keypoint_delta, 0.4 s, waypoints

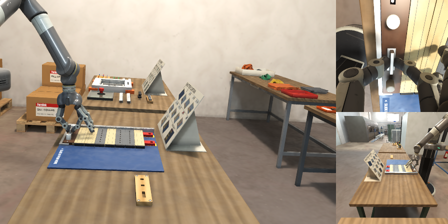R -416 496 1605, 7 100 0, 99 -7 10, 2, tips 0 -14 175, 30 95 176, 0 11 177, -30 99 175. Base. Camera 541, 2 23 97, 100 -9 0

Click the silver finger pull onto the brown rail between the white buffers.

R500504500505499501496500500t500515493i500500500m500477488r500500500 B500500500
